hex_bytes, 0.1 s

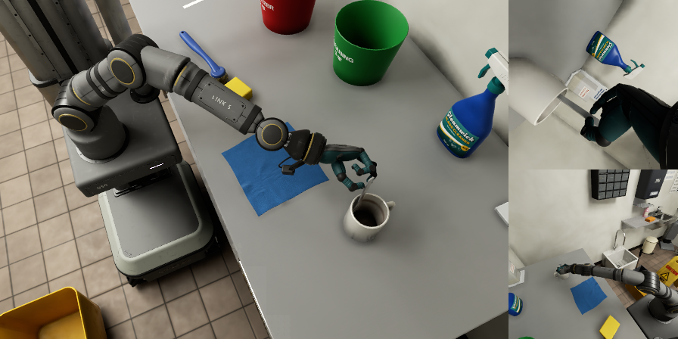R 210 687 336, 56 21 -80, 82 0 57, 3, tips 15 27 91, 15 48 92, 5 37 54. Camera 842, -2 88 48, 100 2 0

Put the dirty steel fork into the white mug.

8317F87E7800800800FE3800800800800800800800800800
